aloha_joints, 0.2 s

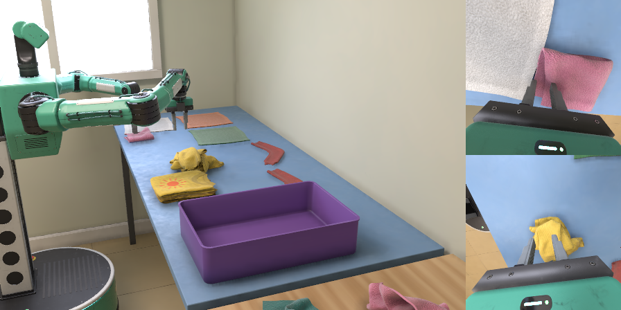R joints 96 31 -87 93 95 -96 -27, 614 -124 154, 0 0 -100, 100 -1 0, 35. L joints 70 68 -77 120 84 -85 51, 481 323 22, 1 -8 -100, 0 -100 8, 29. Torso joints 531. Base. Camera 187 -2062 740, 30 89 -34, 94 -33 -2
[1.230, 1.195, -1.341, 2.096, 1.466, -1.485, 0.887, 0.26, 1.668, 0.547, -1.517, 1.626, 1.653, -1.669, -0.477, 0.32, 0.531, 0.000, 0.000, 0.000]

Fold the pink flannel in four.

[1.225, 1.192, -1.343, 2.094, 1.460, -1.481, 0.886, 0.26, 1.668, 0.547, -1.517, 1.626, 1.653, -1.669, -0.477, 0.32, 0.531, 0.000, 0.000, 0.000]
